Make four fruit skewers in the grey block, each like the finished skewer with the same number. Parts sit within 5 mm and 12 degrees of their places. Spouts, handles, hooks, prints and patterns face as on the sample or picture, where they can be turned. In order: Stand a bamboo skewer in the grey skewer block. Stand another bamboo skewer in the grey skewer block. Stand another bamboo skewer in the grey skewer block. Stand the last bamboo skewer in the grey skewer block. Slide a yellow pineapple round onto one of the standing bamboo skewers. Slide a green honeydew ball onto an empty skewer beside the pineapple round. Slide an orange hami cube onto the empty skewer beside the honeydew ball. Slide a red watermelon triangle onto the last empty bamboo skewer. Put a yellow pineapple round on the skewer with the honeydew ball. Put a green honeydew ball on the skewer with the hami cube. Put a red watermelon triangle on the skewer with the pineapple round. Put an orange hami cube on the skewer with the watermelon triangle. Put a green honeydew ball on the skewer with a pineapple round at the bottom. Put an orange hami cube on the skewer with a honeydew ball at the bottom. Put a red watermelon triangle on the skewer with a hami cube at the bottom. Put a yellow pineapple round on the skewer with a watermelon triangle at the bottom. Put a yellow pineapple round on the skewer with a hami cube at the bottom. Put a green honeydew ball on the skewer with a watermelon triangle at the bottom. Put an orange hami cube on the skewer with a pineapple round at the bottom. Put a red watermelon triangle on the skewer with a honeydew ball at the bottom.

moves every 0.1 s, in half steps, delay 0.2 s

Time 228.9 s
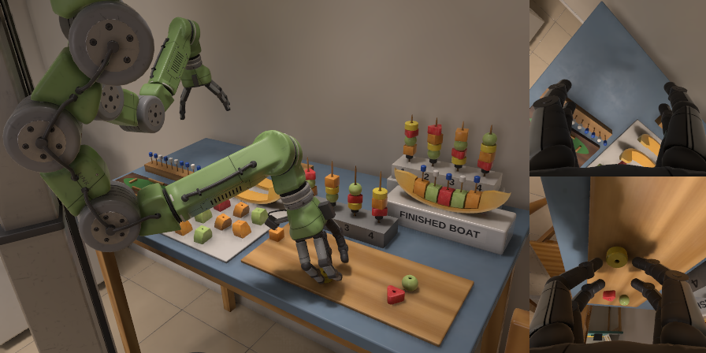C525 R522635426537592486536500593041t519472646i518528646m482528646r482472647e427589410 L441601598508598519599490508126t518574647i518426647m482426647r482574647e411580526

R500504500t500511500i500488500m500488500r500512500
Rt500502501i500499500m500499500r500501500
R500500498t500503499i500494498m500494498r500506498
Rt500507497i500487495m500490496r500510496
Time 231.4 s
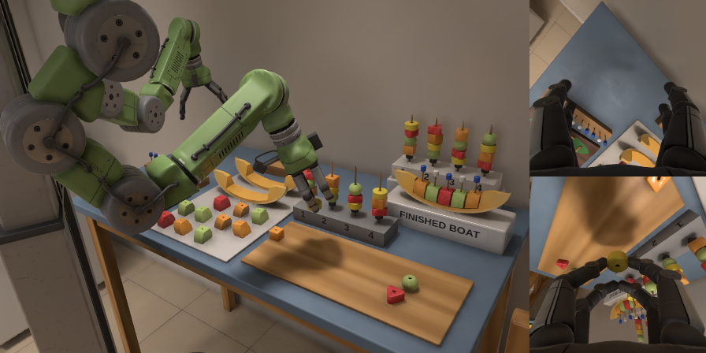C525 R519610454539592504488500599024t519480646i518520647m482507642r482493642e436583411 L441601598508598519599490508126t518574647i518426647m482426647r482574647e412580526

R497470550500464500500
R495470548502462500500
R495470548502462500500
R495470548502462500500
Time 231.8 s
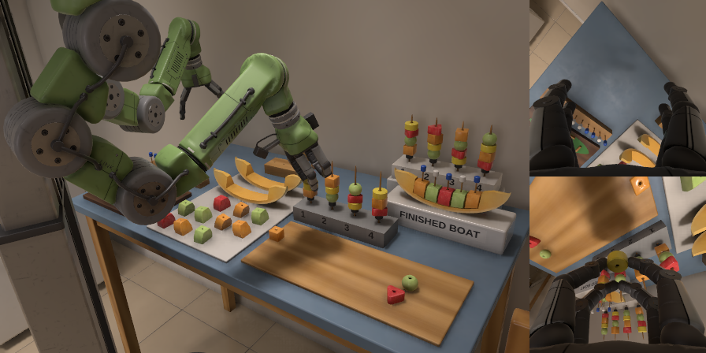C525 R518603465536592515461501592024t519480646i518520647m482507642r482493642e440580414 L441601598508598519599490508126t518574647i518426647m482426647r482574647e411580526

R497470548500462500500
R496470552500464500500
R496468556502466500500
R498468560502470500500
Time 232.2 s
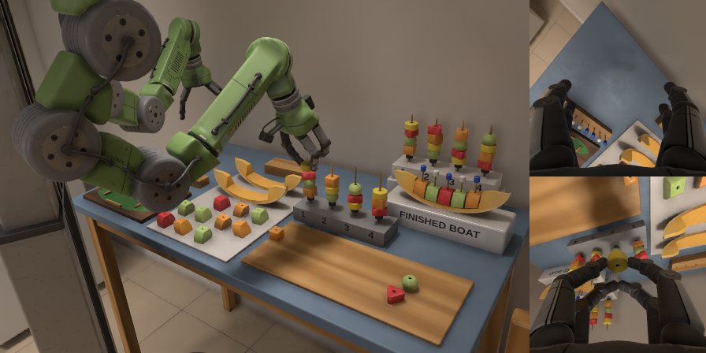C525 R518597477530592524436500577024t519480646i518520647m482507642r482493642e446577418 L441601598508598519599490508126t518574647i518426647m482426647r482574647e411580526

R500472558502476500500
R503482546502486500500
R504492532500494500500
R503498516
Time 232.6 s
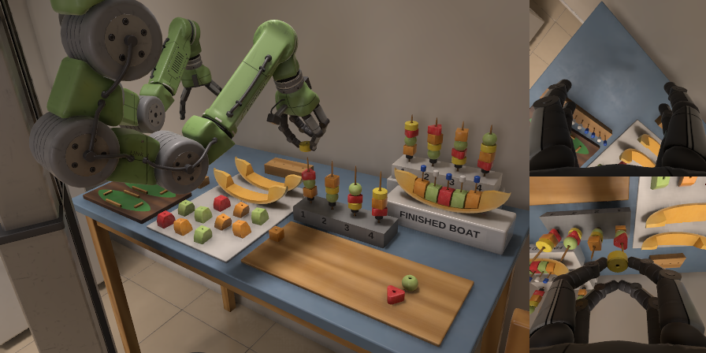C525 R517591490524592531422500562024t519480646i518520647m482507642r482493642e453573426 L441601598508598519599490508126t518574647i518426647m482426647r482574647e411580526

hold
hold
hold
hold
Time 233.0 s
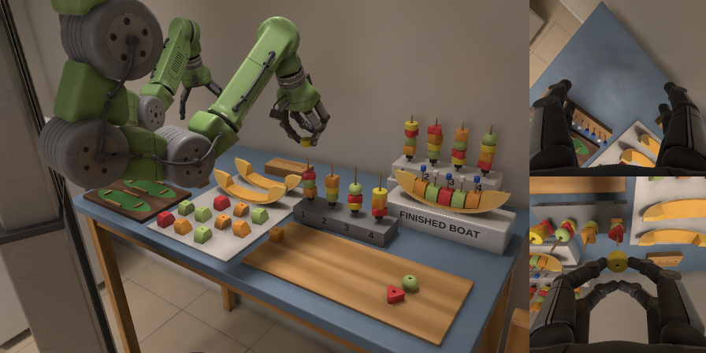C525 R518591494524592530421500561024t519480646i518520647m482507642r482493642e456572429 L441601598508598519599490508126t518574647i518426647m482426647r482574647e411580526

hold
hold
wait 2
R500510500
R500522504
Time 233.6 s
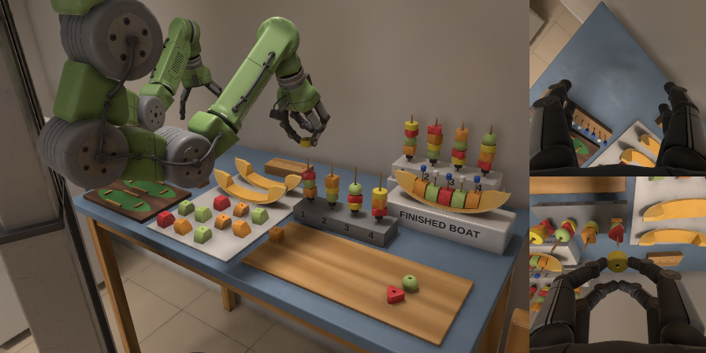C525 R518591494524592531421500561024t519480646i518520647m482507642r482493642e456572429 L441601598508598519599490508126t518574647i518426647m482426647r482574647e411580526

R500526502
R500526500
R498526498
R498526498
